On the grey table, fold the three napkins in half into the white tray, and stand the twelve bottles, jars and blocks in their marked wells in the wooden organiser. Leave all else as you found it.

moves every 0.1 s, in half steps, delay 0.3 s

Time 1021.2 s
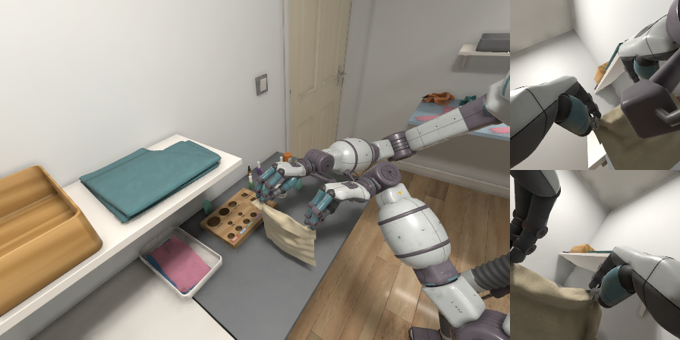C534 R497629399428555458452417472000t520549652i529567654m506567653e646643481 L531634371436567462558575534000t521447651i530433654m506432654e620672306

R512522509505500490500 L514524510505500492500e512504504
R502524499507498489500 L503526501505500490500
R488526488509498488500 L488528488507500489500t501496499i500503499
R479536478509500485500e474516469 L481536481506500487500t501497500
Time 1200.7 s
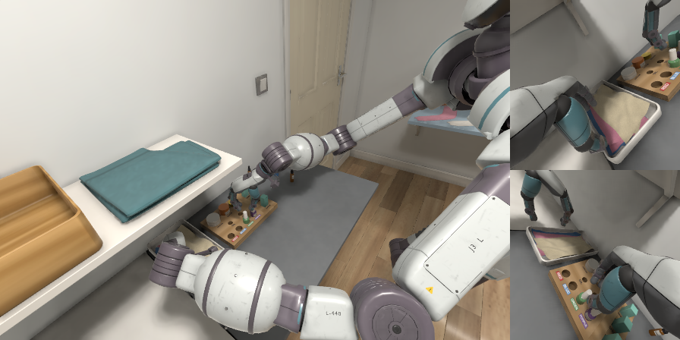C534 R474662425492600503401492513027t521534653i530581655m505582655e586640497 L425668370490598518550520416074t521490653i530395655m505395654e547624302

R535498584e549496564
R533496581e550494561
R535496579499500498500e551490560
R539500582m500501500e553490559
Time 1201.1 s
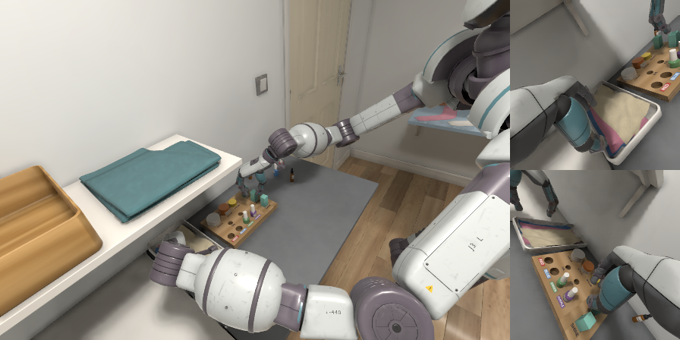C534 R483659447492600502401492513028t521534653i530582655m505582655e597639515 L425668370490598518550520416074t521490653i530395655m505395654e547624302

R538500580e555488558
R536498581
R536500581501500497500
R534502582i500501500
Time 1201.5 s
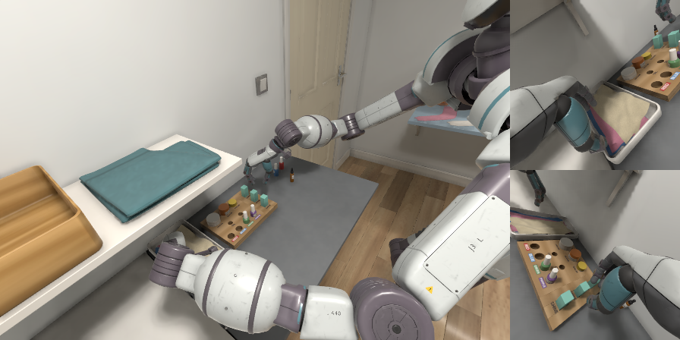C534 R490658463493600502401492513029t521533653i530582655m505582655e609637528 L425668370490598518550520416074t521490653i530395655m505395654e547624302

R533502581499500498500
R533504581e560474552
R533504581
R534506582499500498500t500499500m500501500
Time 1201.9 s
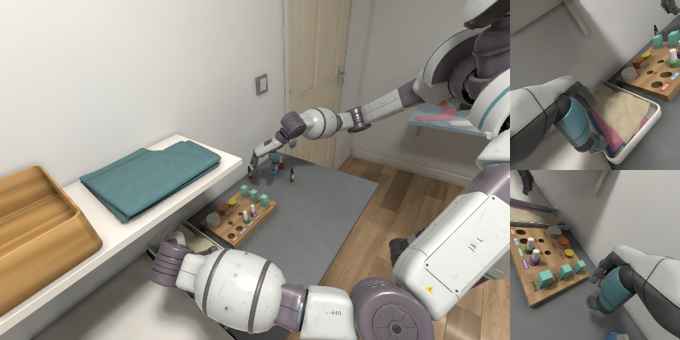C534 R498659481494600502401493513029t521533653i530583655m505583655e621633539 L425668370490598518550520416074t521490653i530395655m505395654e547624302

R536508581
R533508581
R530512571499500498500
R522514559
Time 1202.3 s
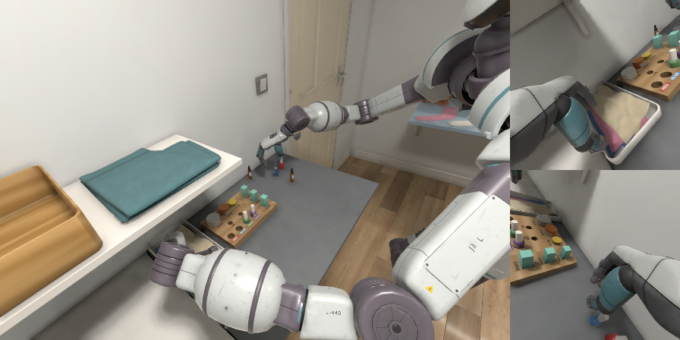C534 R505660498494600501401494513030t521533653i530583655m505583655e634627549 L425668370490598518550520416074t521490653i530395655m505395654e547624302

R514524534
R505532511
R500524500
hold
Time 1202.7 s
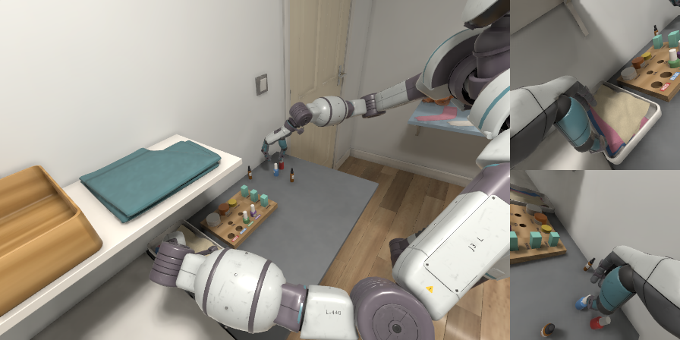C534 R510663510495600501401495513030t521533653i530583655m505584655e644623554 L425667370490598518550520416074t521490653i530395655m505395654e547624302

hold
hold
R500506500e499496503
R502512499t500501500m500499500
R502518499i500499500
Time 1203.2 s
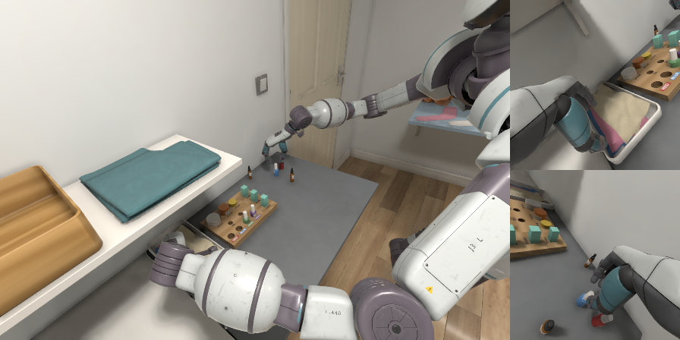C534 R510666510495600501401495513030t521533653i530583655m505584655e644625553 L425668370490598518550520416074t521490653i530395655m505395654e547624302

R501522497
R501524497m500499500
R502524496
R502518496
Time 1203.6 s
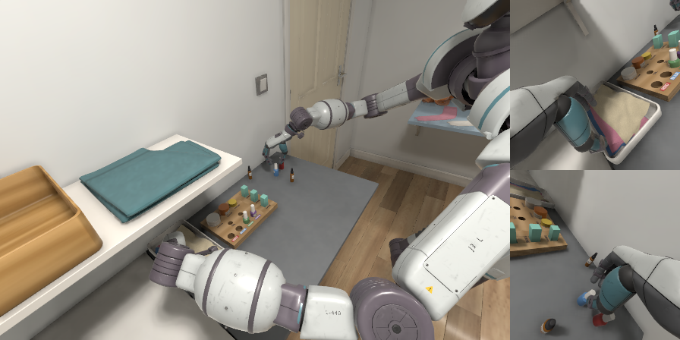C534 R510669510495600501401495513029t521533653i530583655m505583655e645625553 L425668370490598518550520416074t521490653i530395655m505395654e547624302

R501512497
hold
R500502500
hold
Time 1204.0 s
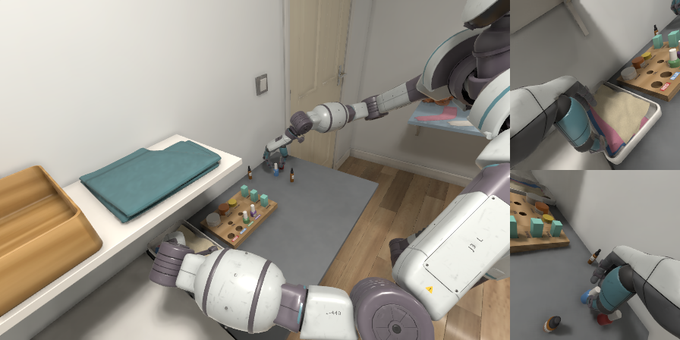C534 R511673509495600501401495513028t521533653i530582655m505582655e645627552 L425668370490598518550520416074t521490653i530395655m505395654e547624302

hold
Rt500503500i500497500m500496500
Rt500504500i500495500m500494500
Rt500504500i500495500m500494500
Rt500504500i500495500m500494499
Rt500504500i500495500m500494499
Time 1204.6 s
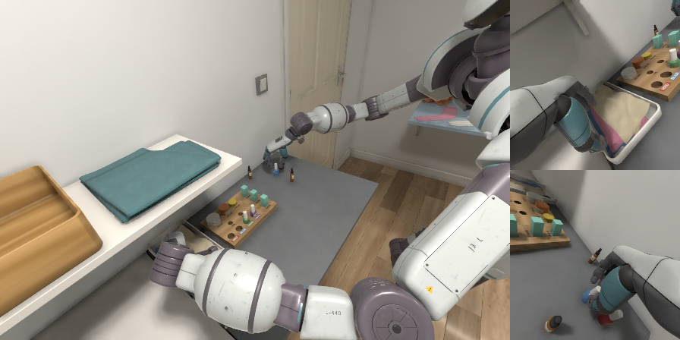C534 R511674509495600501401495513025t521535653i530581655m505580655e645627552 L425668370490598518550520416074t521490653i530395655m505395654e547624302

Rt500504500i500495500m500495500
Rt500504500i500495500m500495500
Rt500504500i500495500m500495500
Rt500499500i500494500m501500500
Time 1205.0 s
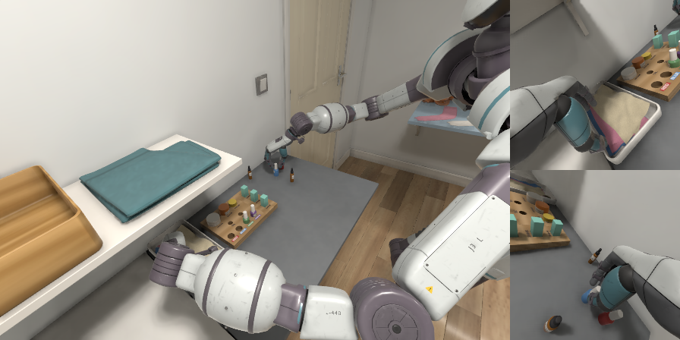C534 R511674509495600501401495513013t521540653i530574655m505572654e645627552 L425668370490598518550520416074t521490653i530395655m505395654e547624302

Ri500494500
Rt500504499i500499499m500497499
Rt500508498i499498498
Rt500509498m500496499
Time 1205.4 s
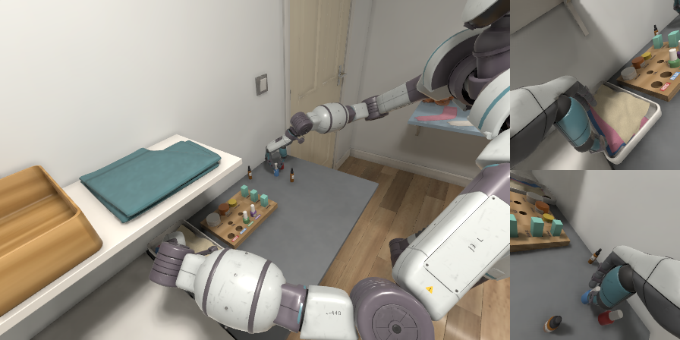C534 R511673509495600501401495513008t522541654i530568655m506570655e645627552 L425668370490598518550520416074t521490653i530395655m505395654e547624302

hold
hold
Rm500496498
hold
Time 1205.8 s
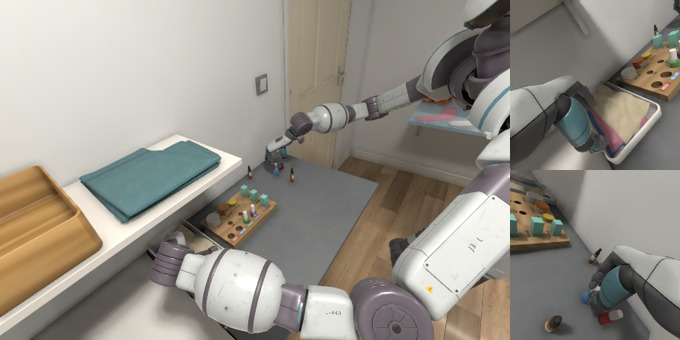C534 R511674509495600501401495513005t522543653i529567654m505570655e645627552 L425668370490598518550520416074t521490653i530395655m505395654e547624302

hold
R500482500
R500460500
R497438499
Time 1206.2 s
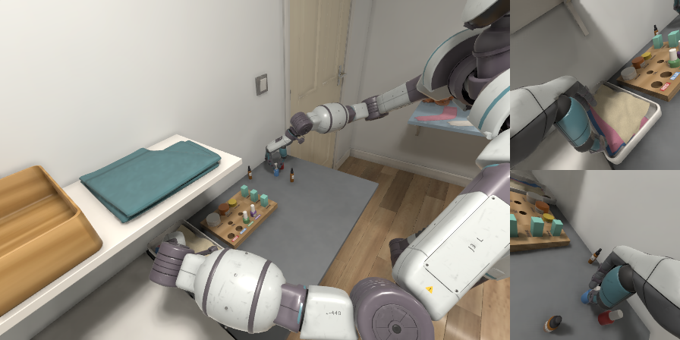C534 R511674509495600501401495513005t522543653i529567654m505569655e645627552 L425668370490598518550520416074t521490653i530395655m505395654e547624302

R496430493
R486428478
R475436459e450494491
R466452446e439504481
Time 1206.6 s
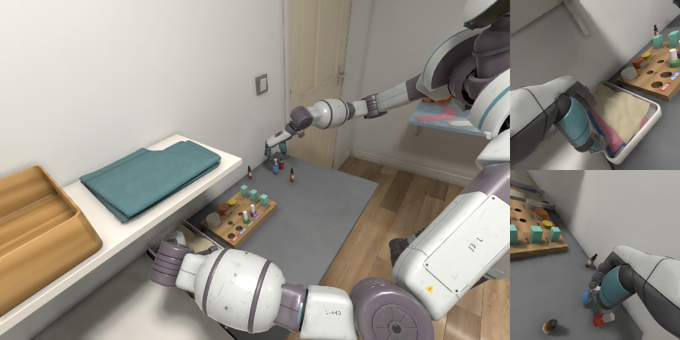C534 R510662509494600501401494513005t522543653i529567654m505569655e643624554 L425668370490598518550520416074t521490653i530395655m505395654e547624302

R461470437t499507498i500497499m501495498e434512473
R459484429t498506498i500498499m501496498
R455484424500498500500
R452486419
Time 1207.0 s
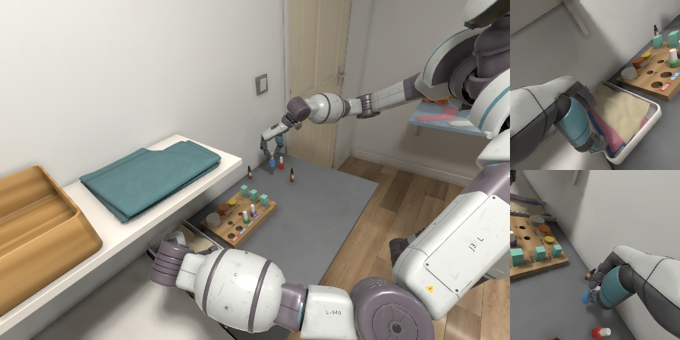C534 R504652498495600501401495513005t522543653i529567654m505569655e632624550 L425668370490598518550520416074t521490653i530395655m505395654e547624302

R450490416
R449492414
R450494416501498502500e429508445
R453496416e431506446
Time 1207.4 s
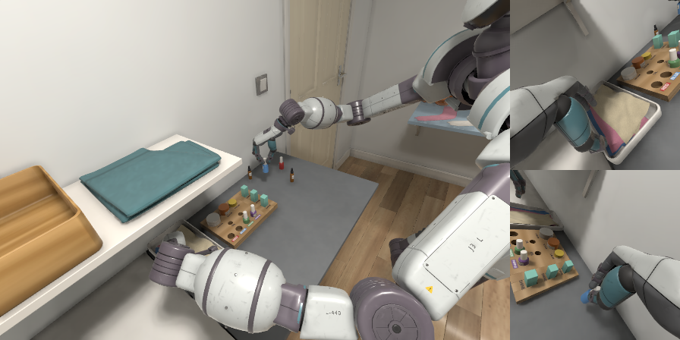C534 R494649481495600500401495512005t522543653i529567654m506570655e616629539 L425668370490598518550520416074t521490653i530395655m505395654e547624302

R454498418t499507498m500495498e436506443
R458504418500498500500t499506499e440508441
R458502420e445504442
R459510422500498500500
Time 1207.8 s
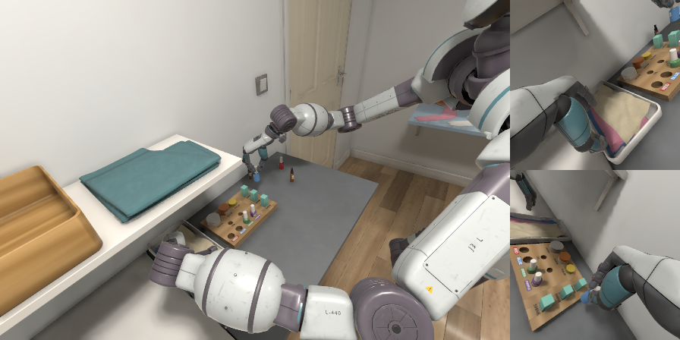C534 R485648466495600501401495511005t522543653i529567654m506570655e604630531 L425668370490598518550520416074t521490653i530395655m505395654e547624302

R455510424t499507498
R456522426499498503500
R455532427499496503500t499508497i500497499m501494497
R454536430t499509497e461502442
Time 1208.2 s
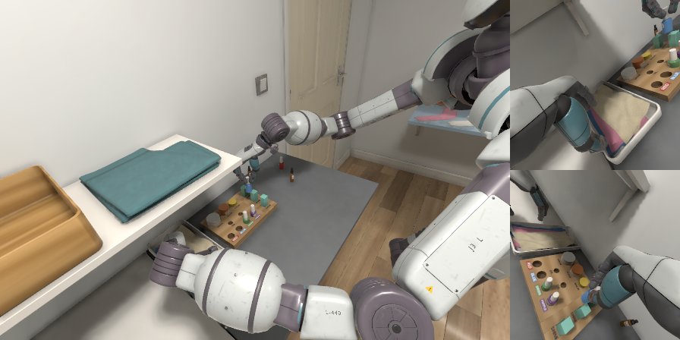C534 R475650447496600501401495510005t522543653i529567654m505570655e589631514 L425668370490598518550520416074t521490653i530395655m505395654e547624302

R455534431
R466528422
R480524414
R503520421
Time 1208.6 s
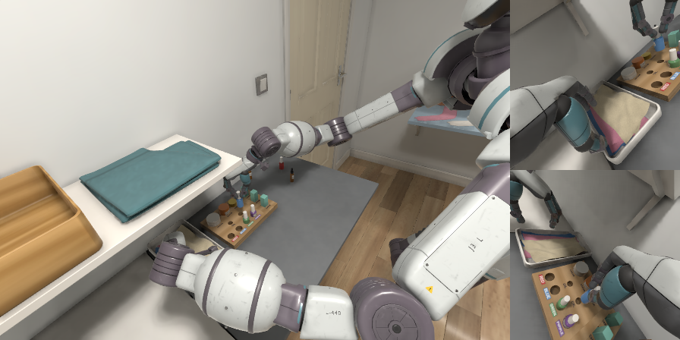C534 R465657432495600501400495508004t522544653i530567654m506570655e581632501 L425668370490598518550520416074t521490653i530395655m505395654e547624302

R519518439
R519524467t499507498i500498500e504512488
R507526489t499506499i500499500
R501520502
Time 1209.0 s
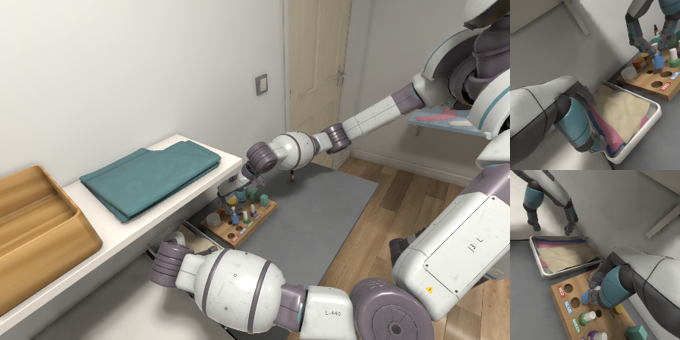C534 R465662416495600500400495508004t522544653i530567654m506570655e578635489 L425668370490598518550520416074t521490653i530395655m505395654e547624302

Rt499506498
Rm500495498
hold
hold
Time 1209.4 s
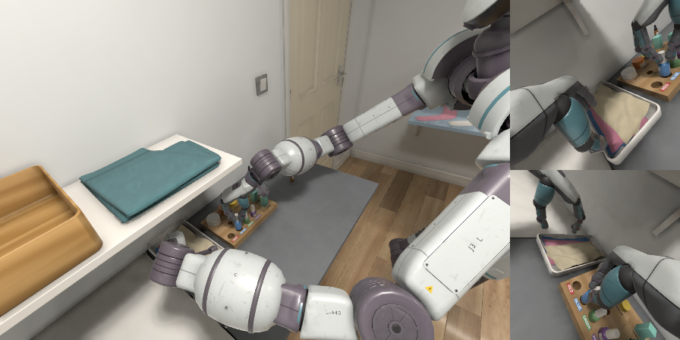C534 R465666414494600500400494508005t522543653i530567654m506570655e579636489 L425668370490598518550520416074t521490653i530395655m505395654e547624302

R500502500
hold
R502504499
hold
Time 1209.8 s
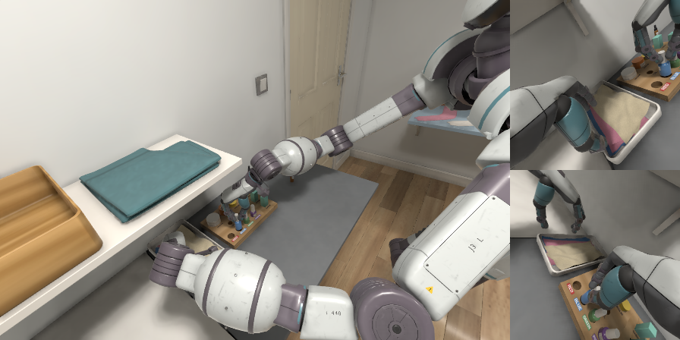C534 R466666414494600500400494508005t522543653i530567654m505570655e579636489 L425668370490598518550520416074t521490653i530395655m505395654e547624302

R503502501
hold
hold
hold
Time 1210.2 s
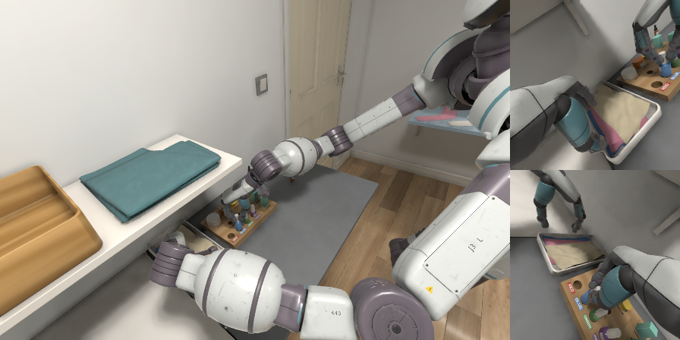C534 R466666414494600500400494508005t522543653i530567654m505570655e579636489 L425668370490598518550520416074t521490653i530395655m505395654e547624302

hold
hold
hold
R498500501
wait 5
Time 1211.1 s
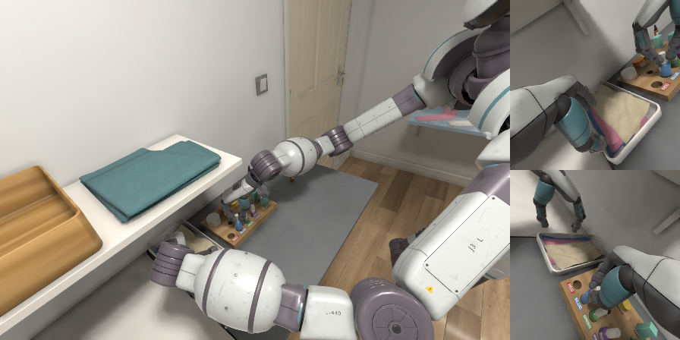C534 R466666414494600500400494508005t522543653i530567654m505570655e579636489 L425668370490598518550520416074t521490653i530395655m505395654e547624302

R500502500
R500504500
R500506500
R500506500
R500508500
R500508500
R500510500
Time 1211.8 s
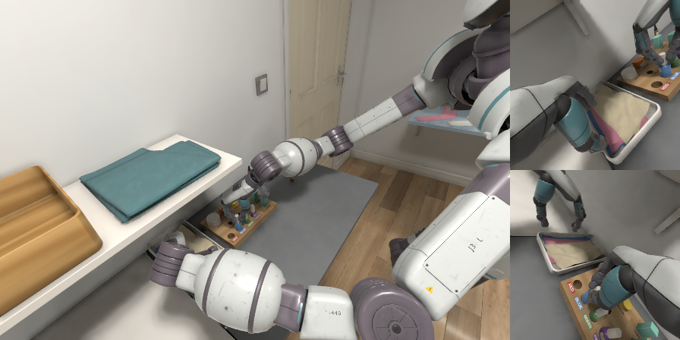C534 R466667414494600500400494508005t522543653i530567654m505570655e579637489 L425668370490598518550520416074t521490653i530395655m505395654e547624302

R499510498
R499512498
R500512500
hold
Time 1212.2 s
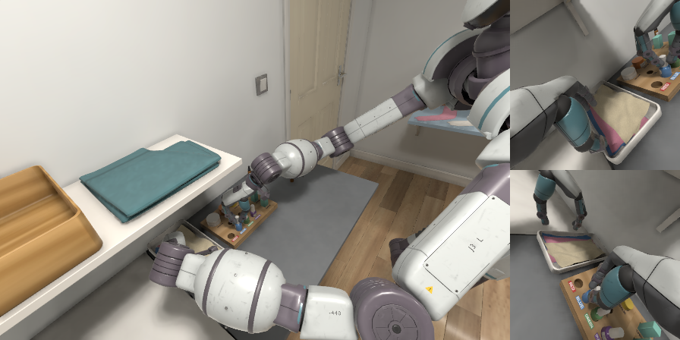C534 R466670414495600500400495508005t522543653i530567654m505570655e580638489 L425668370490598518550520416074t521490653i530395655m505395654e547624302

R501504502
R500500500
hold
hold
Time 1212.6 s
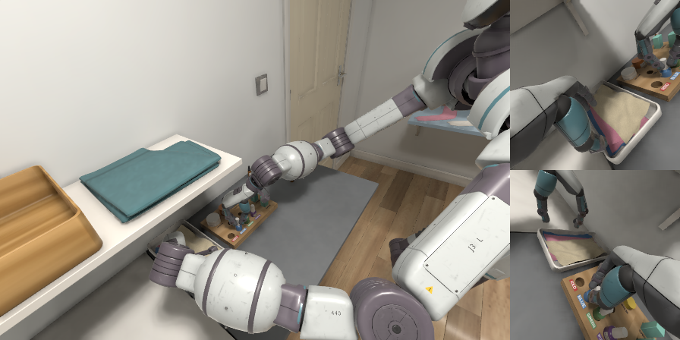C534 R466671414494600500400494508005t522543653i530567654m505570655e580638488 L425668370490598518550520416074t521490653i530395655m505395654e547624302

Rt499503499i500499500m500497499
Rt499500500i500499500m500499500
Rt500499500i500501500m500501500
hold
Rt500499500i500502500m500501500
Ri500502500m500501500
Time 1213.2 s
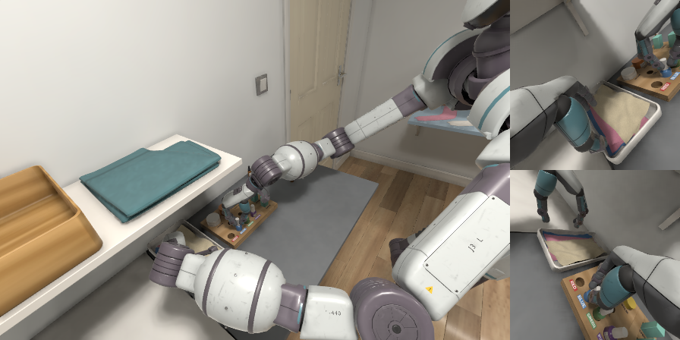C534 R466671414494600500400494508006t521542653i530567654m505570655e580638488 L425668370490598518550520416074t521490653i530395655m505395654e547624302

Rt500495500i500506500m500506499
Rt500492500i500511500m501510499
Ri500511501
Rt500497500
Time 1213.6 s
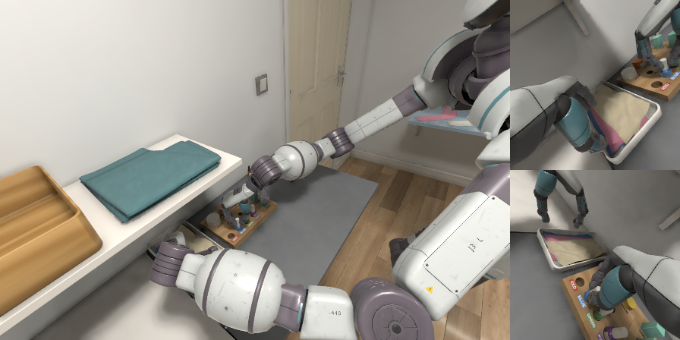C534 R466671414494600500400494508009t521541653i530569654m505572655e580638488 L425668370490598518550520416074t521490653i530395655m505395654e547624302

Rm500501500
Rt500501500i500501500
hold
hold
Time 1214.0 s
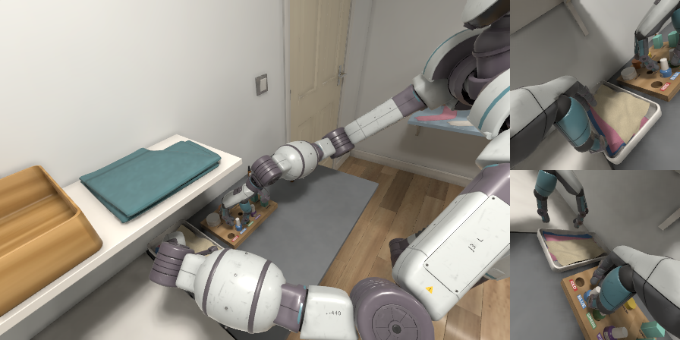C534 R466671414494600500400494508027t521534653i530581655m506582654e580638488 L425668370490598518550520416074t521490653i530395655m505395654e547624302

R500476500
R501456502
R505450511
R514466527501500502500t500499500i500501500e505490530
R530476557500500504500e528498560
R544484586500500504500e549506580
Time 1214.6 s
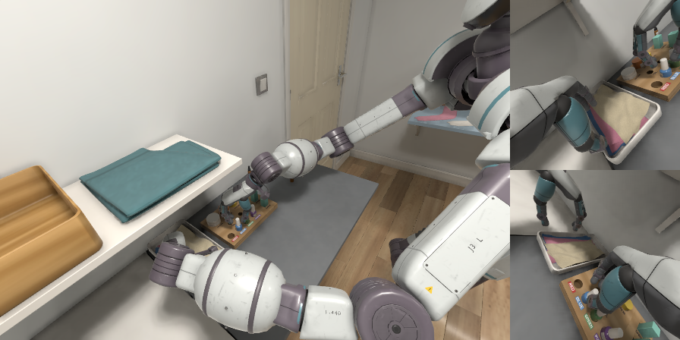C534 R466665414494600500400494508026t521535653i530581655m506582654e579636490 L425668370490598518550520416074t521490653i530395655m505395654e547624302

R548490597499500503500e557510585
R547492591499500503500m500501500e555504577
R543494584e554500572
R542492582e554496568
